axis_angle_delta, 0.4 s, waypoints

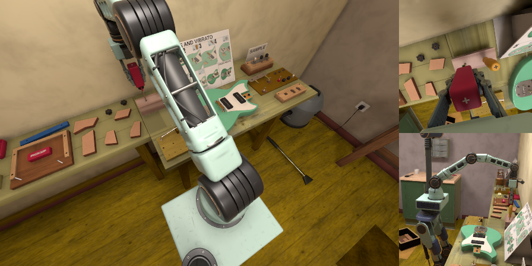R 670 55 193, 0 -1 -100, -1 -100 1, 41. Base. Camera -18 101 670, 48 -27 -83, -49 -87 0

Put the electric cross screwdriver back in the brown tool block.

position: 0.0 -0.1 -0.5; rotation: 0.22 -0.64 -0.74 0.5; gripper: 3.2
base: 0.0 0.0 0.0
